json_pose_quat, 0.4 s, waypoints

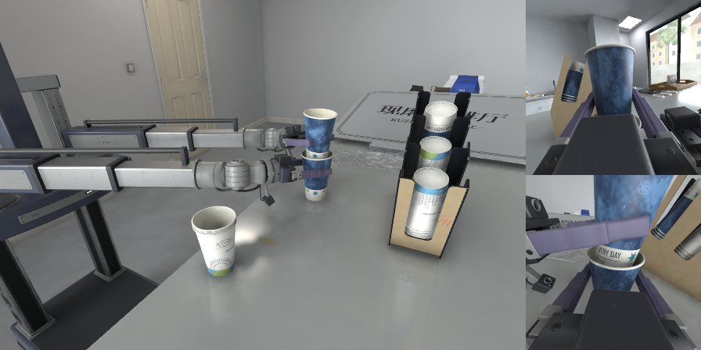R 905 320 96, 59 80 -12, 81 -59 0, 76. L 909 311 177, 84 -50 22, -51 -86 0, 65. Camera 1139 -373 406, -47 78 -42, 87 50 -5
{"right": {"position": [0.905, 0.320, 0.096], "rotation": [0.300, -0.669, -0.338, -0.590], "gripper": 0.076}, "left": {"position": [0.909, 0.311, 0.177], "rotation": [0.205, 0.603, -0.165, 0.753], "gripper": 0.065}}

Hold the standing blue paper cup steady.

{"right": {"rotation": [0.300, -0.670, -0.338, -0.589]}, "left": {"position": [0.911, 0.309, 0.154], "rotation": [0.197, 0.640, -0.175, 0.722], "gripper": 0.064}}
